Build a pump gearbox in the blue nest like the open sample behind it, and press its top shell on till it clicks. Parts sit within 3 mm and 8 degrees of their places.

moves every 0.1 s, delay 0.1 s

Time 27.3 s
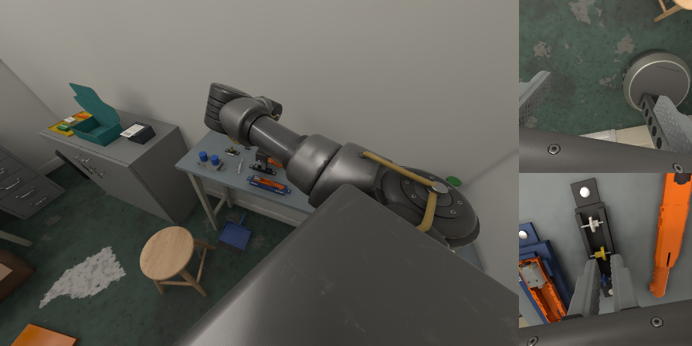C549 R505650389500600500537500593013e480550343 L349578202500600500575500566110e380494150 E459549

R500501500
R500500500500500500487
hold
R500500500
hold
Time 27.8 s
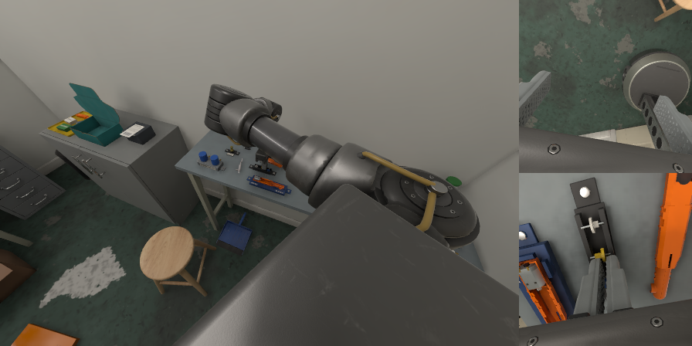C549 R505651389500600500537500593002e480550343 L349578201500600500575500566110e380494149 E459549

hold
hold
R499494498
R499487495
R499483482e489483489
R499484469
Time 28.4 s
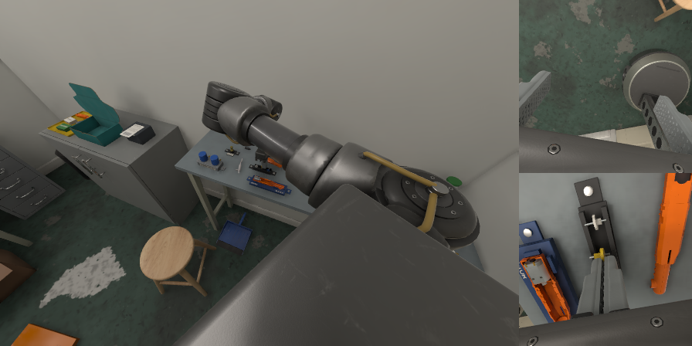C549 R505648388500600500537500593001e480549342 L349578201500600500575500566110e380494149 E459549

R498488460
R498493458
R499501468
R500506481
R501507493
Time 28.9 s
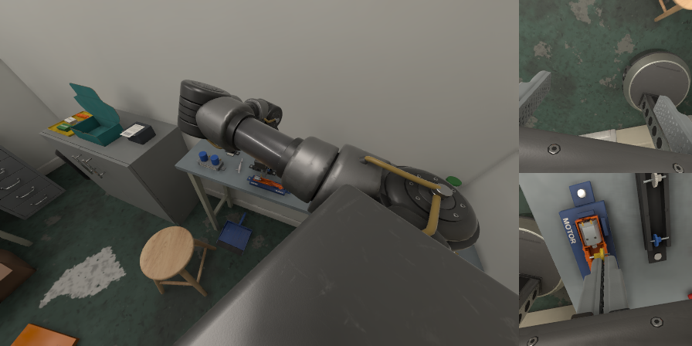C549 R504644371500600500537500593001e470544331 L349578202500600500575500566110e380494150 E459549

hold
hold
hold
hold
R500503500
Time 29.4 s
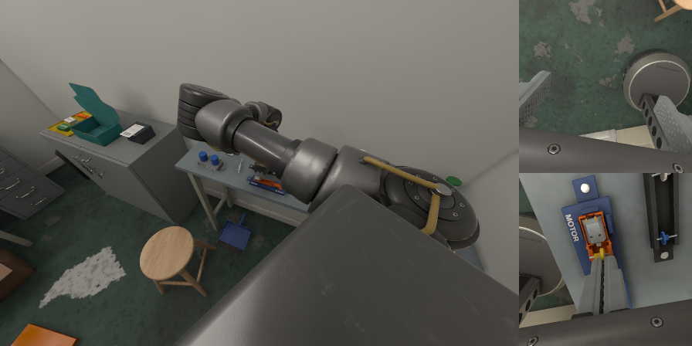C549 R504645370500600500537500593001e470545330 L349578201500600500575500566110e380494150 E459549

R500506500
R500508500
R500507500
R500506500
R500504500
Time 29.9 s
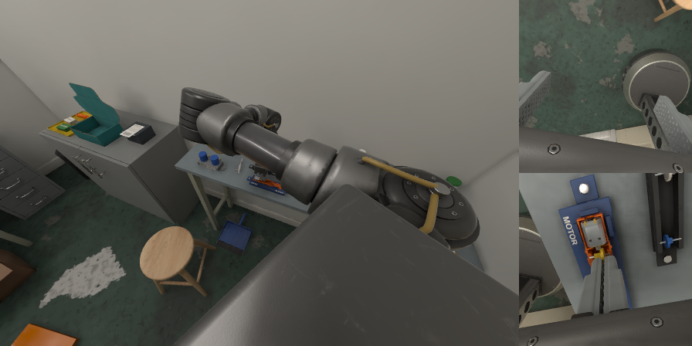C549 R504648370500600500537500593001e470547331 L349578201500600500575500566110e380494149 E459549

hold
hold
hold
R500500500500500500510
R500500500500500500508
hold
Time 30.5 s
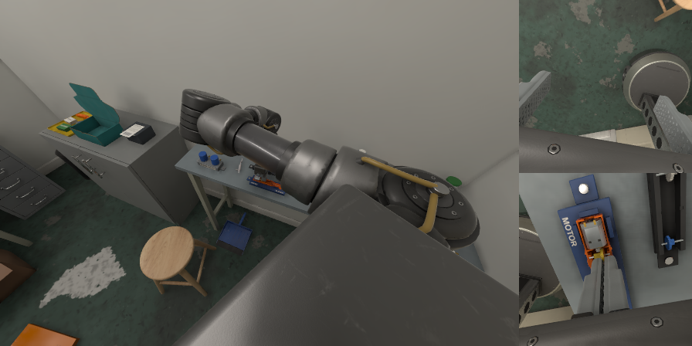C549 R504649370500600500537500593005e470548331 L349578201500600500575500566110e380494149 E459549

hold
R501496501
R502490503
R506487513500500500505
R513490527
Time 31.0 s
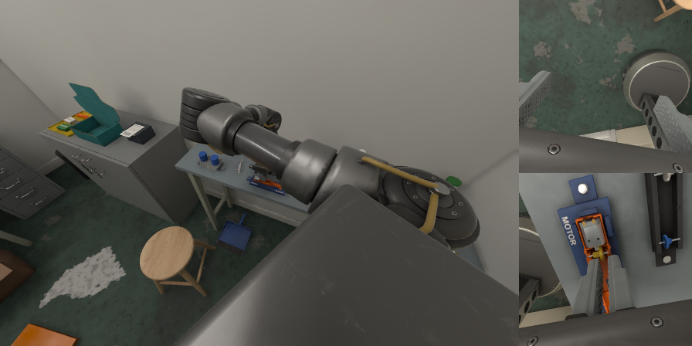C549 R505647370500600500537500593008e470547331 L349578201500600500575500566110e380494149 E459549

R518496535
R518500535
R513502525
R507501512
R501500502
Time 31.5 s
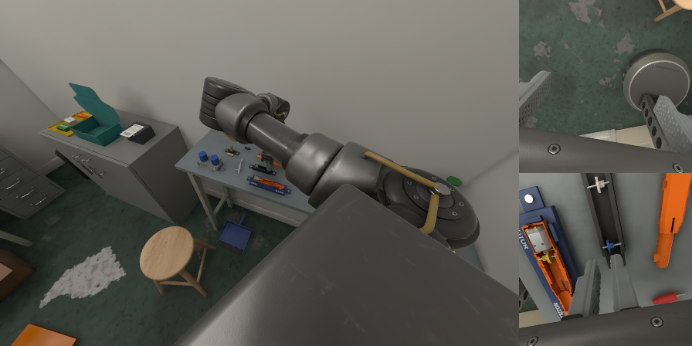C549 R511645384500600500537500593013e479546341 L349578201500600500575500566110e380494149 E459549

hold
hold
R500505500
R500510500
R499512499
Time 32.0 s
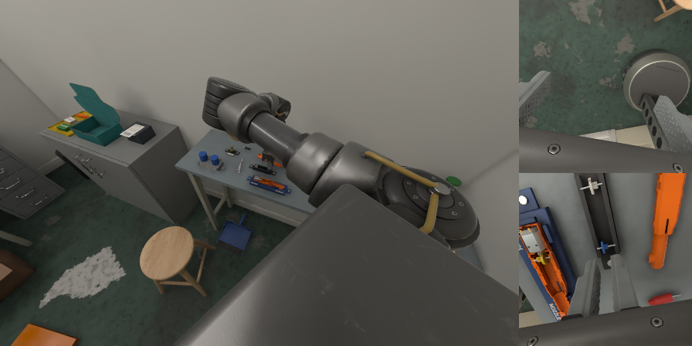C549 R512646385500600500537500593013e480547342 L349578202500600500575500566110e380494150 E459549

R499511499
R500508500
R500506500
hold
R500501500
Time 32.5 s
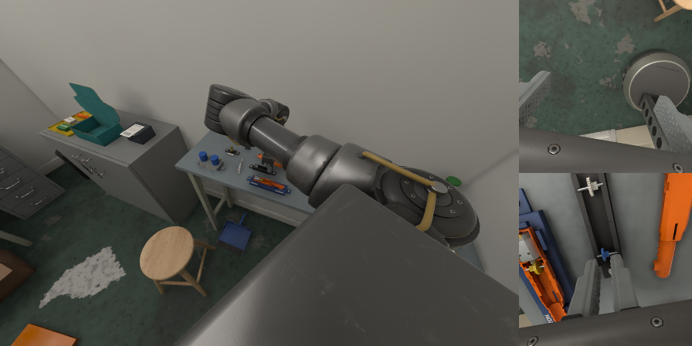C549 R511650385500600500537500593013e480551343 L349578202500600500575500566110e380494150 E459549

hold
R500500500500500500487
R500500500
hold
hold
hold
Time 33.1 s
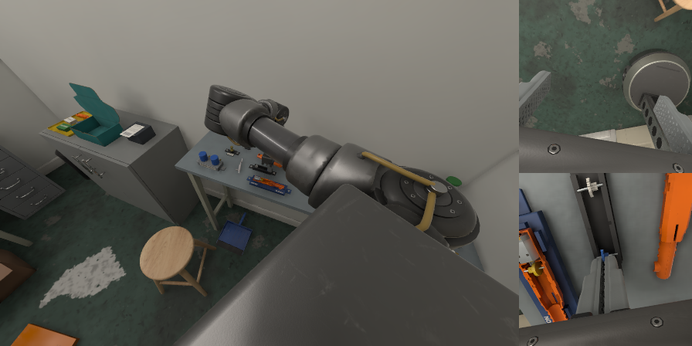C549 R511651385500600500537500593002e480551342 L349578201500600500575500566110e380494149 E459549

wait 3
R500493499e499492500
R499487496e496488497
R495483485e489484489
R491485472
R487489463
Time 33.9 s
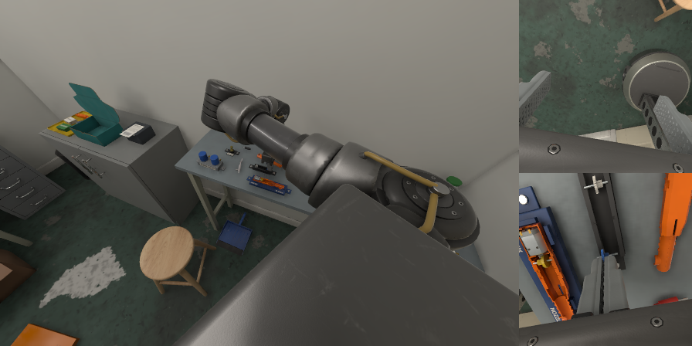C549 R511647382500600500537500593001e478547341 L349578201500600500575500566110e380494149 E459549

R486493462
R490501471
R495506484
R499507493
hold
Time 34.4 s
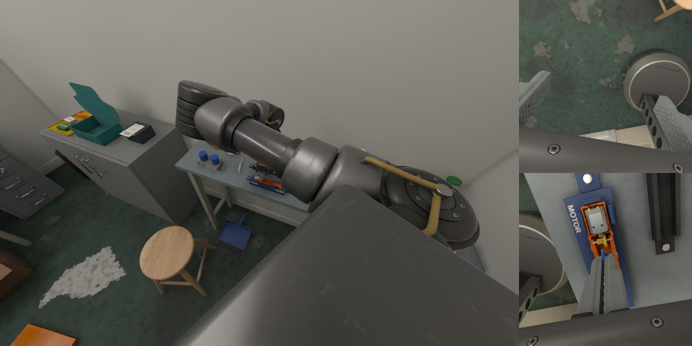C549 R506644368500600500537500593001e469544330 L349578202500600500575500566110e381494150 E459549

hold
hold
R499502500
R499505501
R500508501
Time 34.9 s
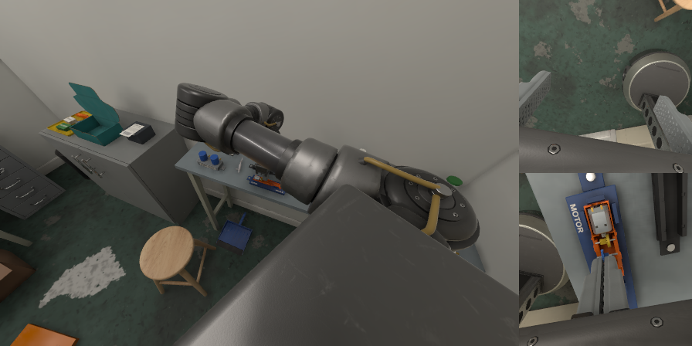C549 R505645367500600500537500593001e469545330 L349578202500600500575500566110e381494150 E459549

R500508501
R500507500
R500504499
R500502499
hold
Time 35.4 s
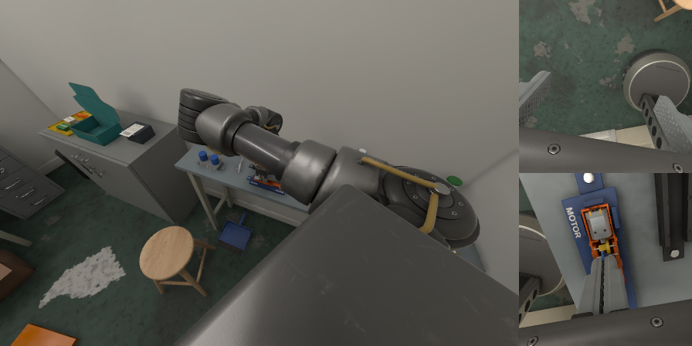C549 R505648367500600500537500593001e469547330 L349578201500600500575500566110e380494149 E459549

hold
hold
R500500501500500500510
R500500501500500500508
hold
hold
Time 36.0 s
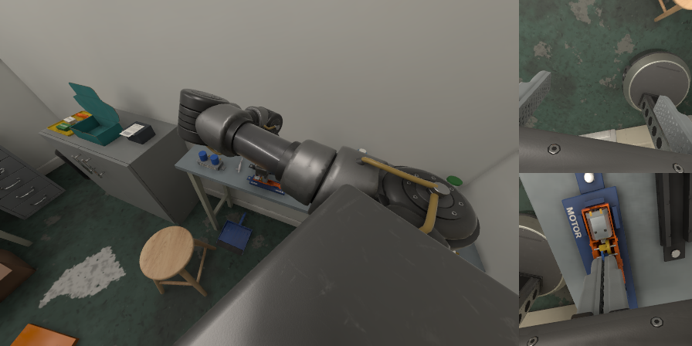C549 R505648367500600500537500593007e469547330 L349578201500600500575500566110e380494150 E459549

R500495500
R500486500
R501475501
R504467502
R509462507
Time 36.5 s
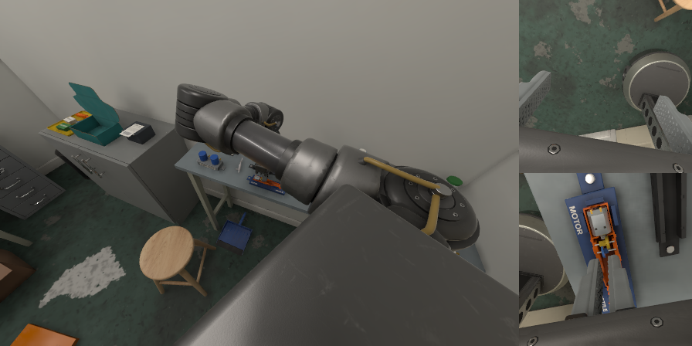C549 R505643367500600500537500593008e469544329 L349578201500600500575500566110e381494149 E459549

R515461512e512469510
R519465516
R518473515
R514482511
R506491506
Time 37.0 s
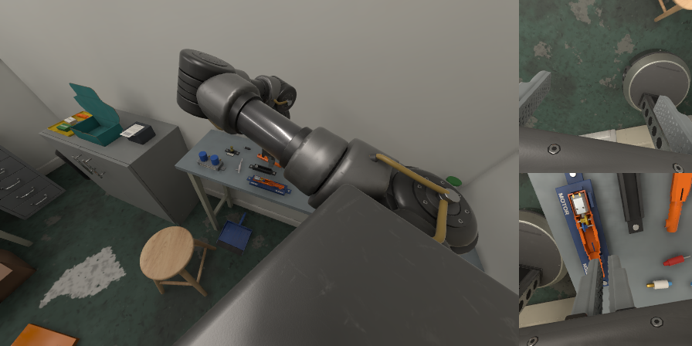C549 R512627373500600500537500593008e474531334 L349578202500600500575500566110e380494149 E459549

hold
hold
R500500500
B501500501
B505500510
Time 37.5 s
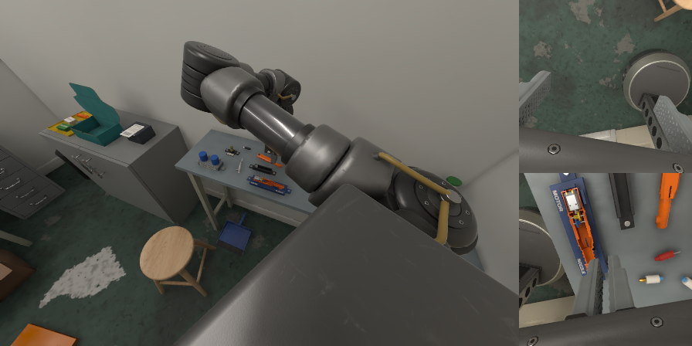C549 R514624375500600500537500593008e476530335 L349578202500600500575500566110e380494150 E459549

B511500523
B515500531
L497502500 B512500525
hold
hold
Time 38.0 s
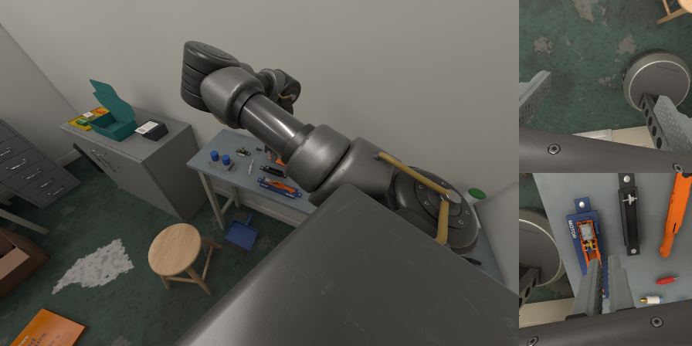C549 R514624374500600500537500593008e476530334 L349578201500600500575500566110e381494149 E459549

hold
L504497500
hold
hold
hold
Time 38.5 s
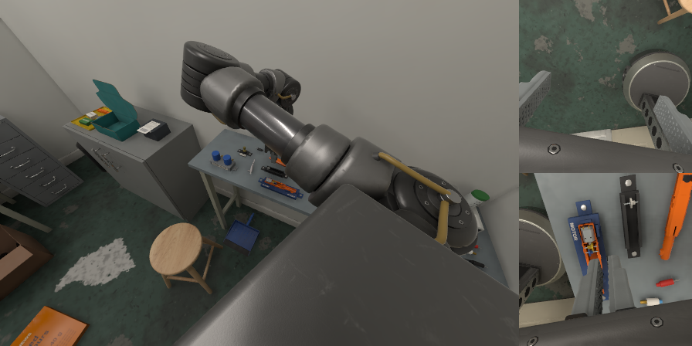C549 R514624375500600500537500593008e475530335 L349578202500600500575500566110e380494150 E459549

hold
hold
R500503502500512500505
R498506504500524500500
R497509507500537500500
